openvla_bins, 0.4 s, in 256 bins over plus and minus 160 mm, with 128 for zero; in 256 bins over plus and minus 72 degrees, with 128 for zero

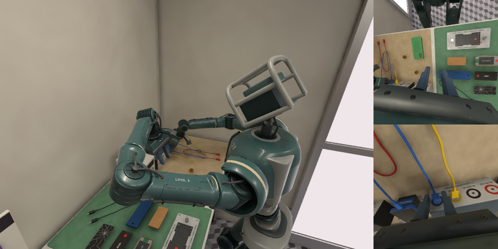R -102 168 1314, -39 77 50, -32 39 -86, 29. L -92 144 829, 26 82 52, -55 56 -62, 28. Base. Camera 775, 3 -90 -43

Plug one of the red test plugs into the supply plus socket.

131 125 126 128 128 128 74 128 128 128 128 128 128 66 128 128 128
